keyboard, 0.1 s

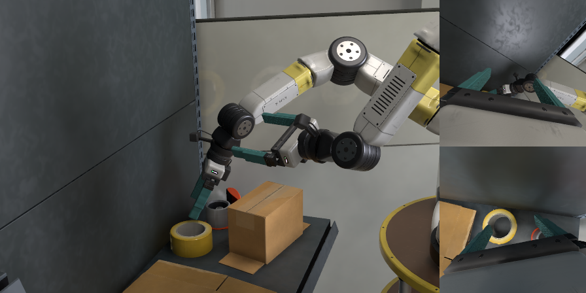R -99 706 1462, -46 89 0, 0 0 100, 110. L 55 440 1254, -73 7 68, 61 -40 69, 110. Camera 813, -2 35 94, 100 5 0

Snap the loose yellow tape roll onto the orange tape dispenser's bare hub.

R> a3 f7 l2 x40
